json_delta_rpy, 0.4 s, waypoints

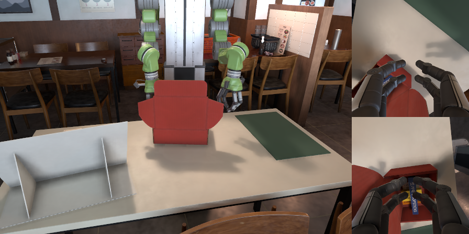R 498 -123 139, 2 10 -100, -99 12 -1, 11, tips 19 -14 145, 18 13 144, -18 12 144, -18 -13 144. L 488 211 144, 5 -9 -99, 72 69 -2, 20, tips 18 18 145, 18 -17 144, -18 -17 144, -18 18 144. Base. Camera 1573 19 622, -90 -4 -44, -4 100 -1

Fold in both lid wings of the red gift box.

{"right": {"position": {"x": 3.7, "y": -70.5, "z": 22.1}, "rotation": {"roll": 3.4, "pitch": -0.1, "yaw": -4.0}, "grip": 0.16, "thumb": {"thumb_x": 0.0, "thumb_y": -4.0, "thumb_z": 1.4}, "index": {"index_x": 0.0, "index_y": 4.8, "index_z": 2.4}, "middle": {"middle_x": 0.0, "middle_y": 6.8, "middle_z": 2.2}, "ring": {"ring_x": 0.0, "ring_y": -4.8, "ring_z": 2.2}}, "left": {"position": {"x": 14.5, "y": -8.5, "z": 19.1}, "rotation": {"roll": -1.8, "pitch": -3.2, "yaw": -27.6}, "grip": 0.08, "thumb": {"thumb_x": 0.0, "thumb_y": -5.5, "thumb_z": -0.3}, "index": {"index_x": 0.0, "index_y": 7.7, "index_z": -1.6}, "middle": {"middle_x": 0.0, "middle_y": 8.3, "middle_z": -1.4}, "ring": {"ring_x": 0.0, "ring_y": -8.3, "ring_z": -1.6}}, "base": {"forward": 0.0, "left": 0.2, "turn_left": 0.0}}
